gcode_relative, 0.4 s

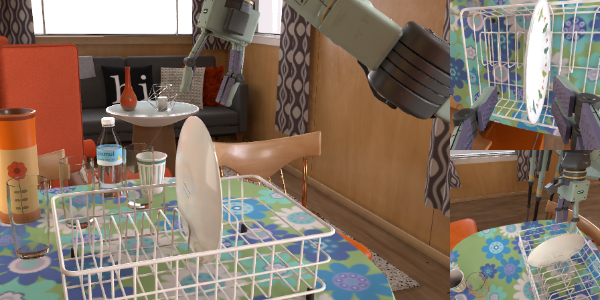R 730 -306 1080, 31 -1 -95, -95 0 -31, 60. Camera 1006 504 1200, -35 -90 -26, -93 36 1

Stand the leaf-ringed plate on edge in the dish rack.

G91 G1 X-7.1 Y-0.2 Z31.0
